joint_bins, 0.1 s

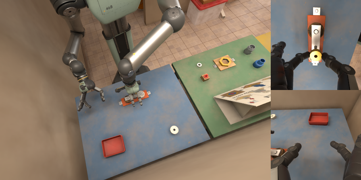R joints -34 3 33 135 -42 -38 123, 423 -363 147, 82 -2 -57, -3 -100 -1, 72, tips 0 -46 145, 23 100 131, 0 44 146, -23 100 131. L joints 80 -11 -102 70 -78 -6 161, 460 -131 96, 0 0 -100, -98 19 0, 25, tips 0 22 144, 23 -79 145, 0 -21 146, -23 -87 141. Torso joints 858. Base. Camera 799 -196 903, -40 9 -91, 45 88 -11

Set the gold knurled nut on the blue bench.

128 127 128 127 129 128 126 146 128 128 128 128 128 128 128 128 128 128 128 128 133 139 122 144 133 131 133 20 128 128 128 128 128 128 128 128 128 128 128 128 129 128 128 128
